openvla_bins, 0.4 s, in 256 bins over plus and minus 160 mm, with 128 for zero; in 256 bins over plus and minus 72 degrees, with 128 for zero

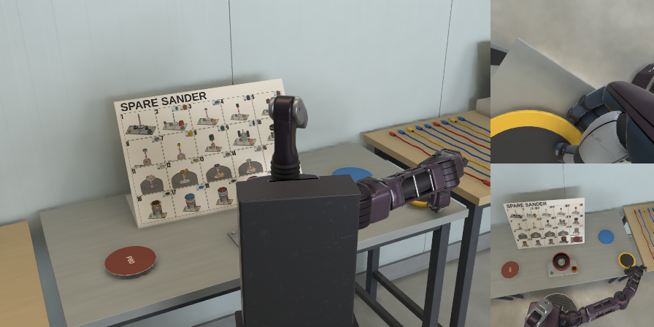R 622 124 1893, -17 25 95, 19 96 -22, 13, tips 13 29 104, 20 57 105, 5 53 105, -9 33 55, -18 33 50. Base. Camera 952, -4 -91 -42

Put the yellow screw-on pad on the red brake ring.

128 128 128 128 128 128 10 129 135 125 128 124 127 128 124 126 128 128 127 128 128 127 128 128 128
